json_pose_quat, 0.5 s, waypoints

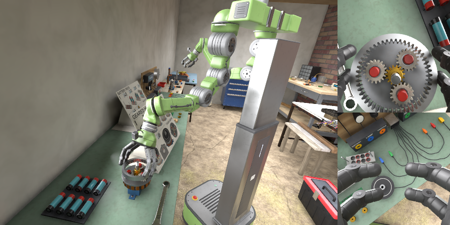R 665 -80 399, 61 11 -78, 19 -98 1, 27, tips 18 -21 131, 18 21 130, -18 21 131, -18 -22 131. L -39 744 110, -21 47 -86, 91 41 0, 98, tips 19 57 146, 18 -57 147, -18 -65 145, -18 66 145. Base. Camera -547 990 564, 74 -57 -36, -58 -81 8
{"right": {"position": [0.665, -0.080, 0.399], "rotation": [0.028, -0.939, -0.092, -0.329], "gripper": 0.027, "thumb": [0.018, -0.021, 0.131], "index": [0.018, 0.021, 0.130], "middle": [-0.018, 0.021, 0.131], "ring": [-0.018, -0.022, 0.131]}, "left": {"position": [-0.039, 0.744, 0.110], "rotation": [0.223, -0.524, -0.809, -0.144], "gripper": 0.098, "thumb": [0.019, 0.057, 0.146], "index": [0.018, -0.057, 0.147], "middle": [-0.018, -0.065, 0.145], "ring": [-0.018, 0.066, 0.145]}, "base": [0.000, 0.000, 0.000]}

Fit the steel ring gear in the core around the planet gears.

{"right": {"position": [0.666, -0.080, 0.399], "thumb": [0.018, -0.022, 0.131], "middle": [-0.018, 0.021, 0.130], "ring": [-0.018, -0.021, 0.131]}, "left": {"position": [-0.037, 0.744, 0.100], "rotation": [0.212, -0.526, -0.812, -0.138], "thumb": [0.019, 0.057, 0.147], "index": [0.018, -0.057, 0.146], "middle": [-0.018, -0.015, 0.143], "ring": [-0.018, 0.015, 0.143]}}
